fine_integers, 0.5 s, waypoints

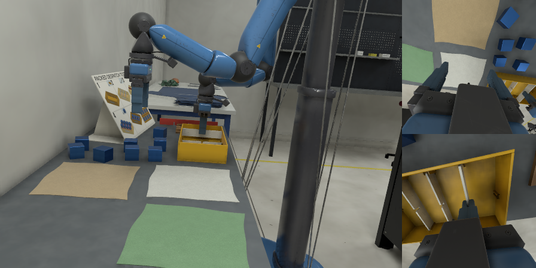R 313 -56 861, 2 0 -100, 0 -100 0, 3. L 511 342 1021, 0 0 -100, 0 -100 0, 94. Base. Camera 347 1302 1193, -2 -97 -25, -100 0 7
31308,-5582,86102,-31383,-65,-291,346,51101,34176,102069,31416,0,-8,9400,0,0,0

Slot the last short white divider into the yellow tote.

31350,-5571,84867,-31377,-68,-304,46,51104,34173,102069,31417,-1,-13,9400,17,14,-1
